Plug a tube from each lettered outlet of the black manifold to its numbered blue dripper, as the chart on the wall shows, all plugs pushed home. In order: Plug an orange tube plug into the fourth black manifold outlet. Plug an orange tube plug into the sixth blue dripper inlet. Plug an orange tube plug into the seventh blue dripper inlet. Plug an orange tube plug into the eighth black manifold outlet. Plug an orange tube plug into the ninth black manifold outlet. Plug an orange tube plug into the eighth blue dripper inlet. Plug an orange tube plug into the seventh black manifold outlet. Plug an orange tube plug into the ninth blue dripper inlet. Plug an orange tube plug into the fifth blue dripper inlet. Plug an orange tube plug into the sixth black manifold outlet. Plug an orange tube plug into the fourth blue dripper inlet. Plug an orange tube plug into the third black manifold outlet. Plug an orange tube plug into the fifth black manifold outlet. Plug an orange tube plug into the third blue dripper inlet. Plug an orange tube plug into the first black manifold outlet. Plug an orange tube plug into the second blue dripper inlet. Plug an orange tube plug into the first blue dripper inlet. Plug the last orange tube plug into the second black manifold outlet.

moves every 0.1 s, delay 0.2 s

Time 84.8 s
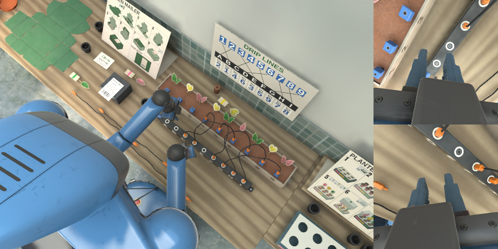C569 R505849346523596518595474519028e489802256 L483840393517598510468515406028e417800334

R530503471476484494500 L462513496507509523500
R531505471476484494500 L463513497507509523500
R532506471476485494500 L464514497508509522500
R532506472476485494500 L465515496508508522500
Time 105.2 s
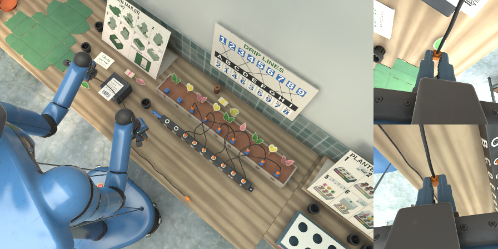C569 R451840367518598501585484551011e428801291 L380841448486597518466513407011e352800366

R523483508521510508500 L564481499494490478500
R521490510521510508500 L565486496495490479500
R519495513520510507500 L566490492495490480500
R517500515518510507500 L566495489496491480500
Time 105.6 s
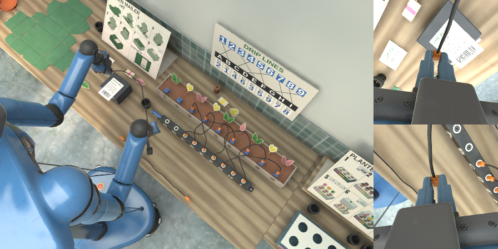C569 R462831371506594534594484530011e427802282 L411831448519598509487512402011e360795377

R515506516517509506500 L565500487497491481500
R512511517516509505500 L564504484497491483500
R510515518515509505500 L563507482498492484500
R509519519513509505500 L561510480498493485500
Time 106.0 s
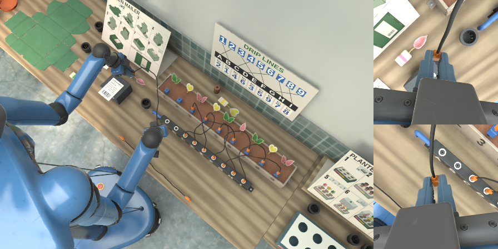C569 R468833377504584554598487514011e426802279 L436830443541591508501508400011e364795377

R508522520512509504500 L560513479498493486500
R506525521512509503500 L558516478499493487500
R504528521511508503500 L556519476499493489500
R503529521510508503500 L552520475499493490500
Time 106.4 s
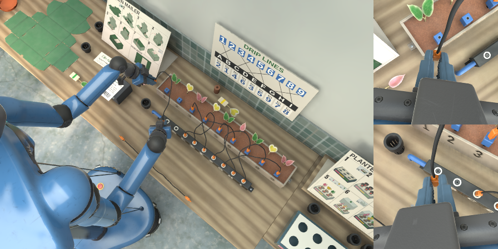C569 R473843387508571570600493496011e425802278 L466835433560579511514503401011e371794374

R502528519509507503500 L547519477500494491500
R500522515507505502500 L536516482500495493500
R499515510504504501500 L524511487500497495500
R499508505502502500500 L511506493
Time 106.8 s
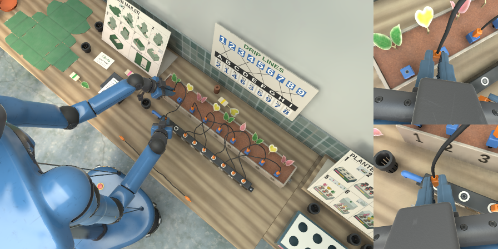C569 R474853394512562578599499486011e427802281 L485843424568572516522500403011e377792372

L503502498
R499500500
R499500500
hold
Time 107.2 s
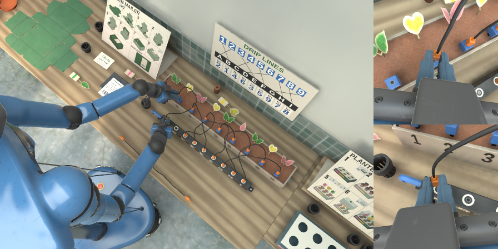C569 R474856396514559579599499483011e428802282 L489845422570570517524499403011e381790371

hold
hold
hold
hold
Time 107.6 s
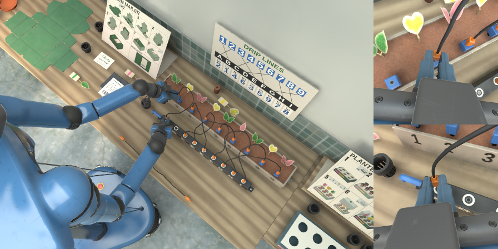C569 R474856396514559579599499483011e428802282 L489845422569570517524499403011e381790371

R500505500 L499505499
R500510500500500501500 L499510499
R500511500 L500510500501499500500
R500509500 L501508500
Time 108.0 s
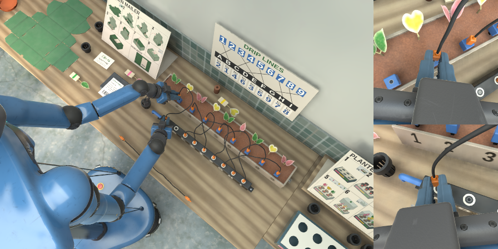C569 R474859396513560579599500483011e428802283 L489847422569570517524499403011e381790371

R500507500 L500507500500500500500
R500507500 L499507500
R500509499 L499509500
R499512499 L500512500
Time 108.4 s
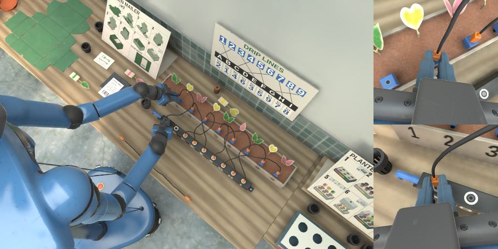C569 R474862397513559579599500483011e429801284 L489850422569570518525500403011e382790372

R500515500 L500515500
R500516500 L500516500
R500515500 L500516500
L500511500
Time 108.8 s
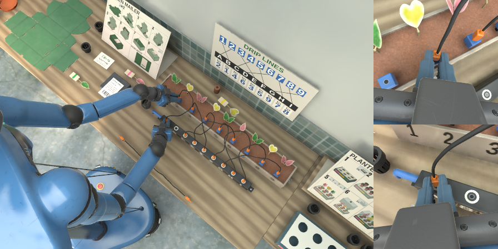C569 R474864396514558581599499483011e429801285 L489852422571568519525500403011e382789372

R499505500 L500505500
R499500500 L500500500
R499499500 L500499500
hold
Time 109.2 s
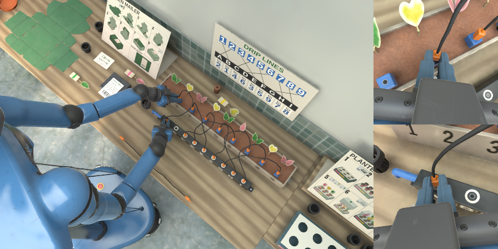C569 R474865396514558580599500483011e429801285 L489853422570569518525500403011e382789372

hold
hold
hold
R499499500500500500517 L500499500500500500517
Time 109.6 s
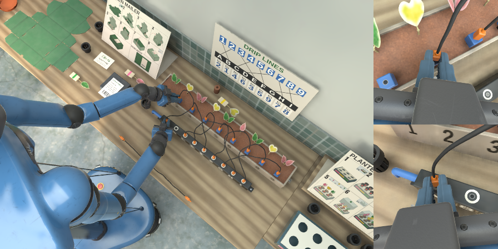C569 R474865396514560579599500483011e429802285 L489853422569570518525500403011e382789372

hold
hold
hold
hold
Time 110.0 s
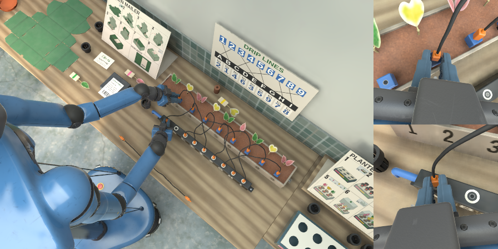C569 R474865397514560579599500483012e429802285 L489853422569570518525500403025e382789372

hold
R500499499 L499499499
R500496494 L495496498
R499492488 L490491497
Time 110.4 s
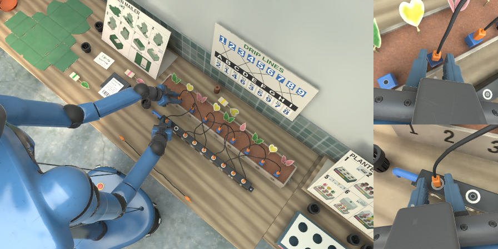C569 R474864397514560579599500483028e429801285 L489853422569570518525500403028e382789372

R498485478498498499500 L481484494501501502500
R498481468494497497500 L474478490502503506500
R501480460488494495500 L468480486503507511500
R506482454483491493500 L465484483505510516500
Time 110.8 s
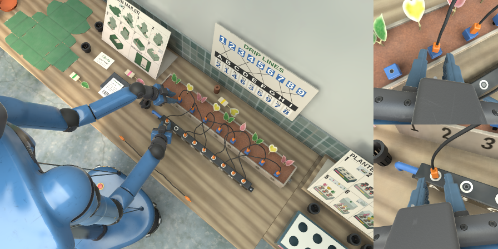C569 R473859387513563577599497486028e424802277 L481846419567573517523502403028e374794368

R510485451479490491500 L464488481506511520500
R513488449476489490500 L463491479506512523500
R515489448475489490500 L462495478506513523500
R516491447475489491500 L460498476506513523500
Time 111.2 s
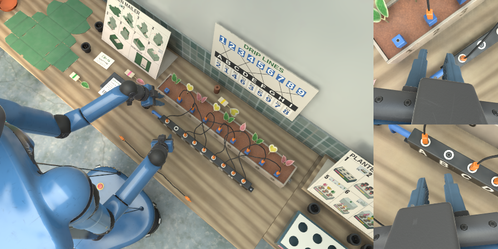C569 R476852369512579560599485501028e420801271 L467841412550585515507513401028e369796364

R516494445475488491500 L459501473505512524500
R517496445474488491500 L459504472505512524500
R519499445474489492500 L460508472505512524500
R520503447474489492500 L461512472505512524500
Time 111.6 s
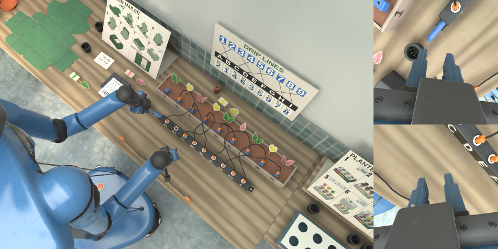C569 R484848342517595526593476528028e417801271 L447840400518597517480520404028e365798358

R520507449474489492500 L462517471505513524500
R520511451474488492500 L463521472505513524500
R518517455474488492500 L466526474505512525500
R517521460474488492500 L470530476505512524500
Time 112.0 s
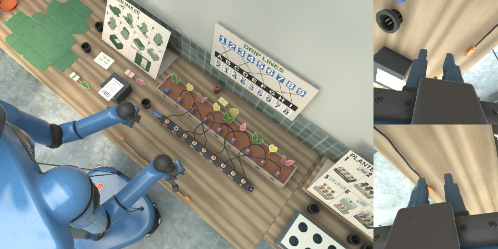C569 R491850322525597497585480549028e417801271 L433846389491597523458518411028e362799355

R515525466475488492500 L475532479505512522500
R513526474478489493500 L479532483504511521500
R509522483483491495500 L486525488503508516500
R505515491489494496500 L493516493502506509500
